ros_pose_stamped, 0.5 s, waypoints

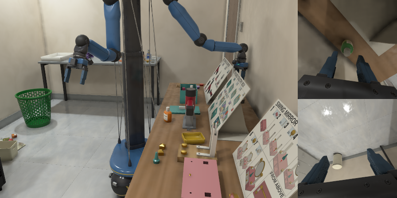R 325 -527 1012, 27 -34 -90, 76 65 -2, 94. L 323 690 885, 0 0 -100, -100 0 0, 48. Base. Camera 1675 -742 1336, -85 42 -31, 44 90 -1
right_pose: {position: {x: 0.3254, y: -0.5268, z: 1.0116}, orientation: {x: 0.404, y: 0.888, z: -0.101, w: 0.198}}
right_gripper: {position: 0.0940}
left_pose: {position: {x: 0.3235, y: 0.6897, z: 0.8854}, orientation: {x: 0.708, y: -0.706, z: 0.003, w: 0.000}}
left_gripper: {position: 0.0477}
base: {forward: 0.0000, left: 0.0000, turn_left: 0.000}

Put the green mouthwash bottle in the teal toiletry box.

right_pose: {position: {x: 0.3254, y: -0.5270, z: 1.0115}, orientation: {x: 0.404, y: 0.888, z: -0.101, w: 0.198}}
left_pose: {position: {x: 0.3244, y: 0.6889, z: 0.8493}, orientation: {x: 0.708, y: -0.706, z: -0.002, w: 0.000}}
base: {forward: 0.0001, left: -0.0001, turn_left: 0.000}
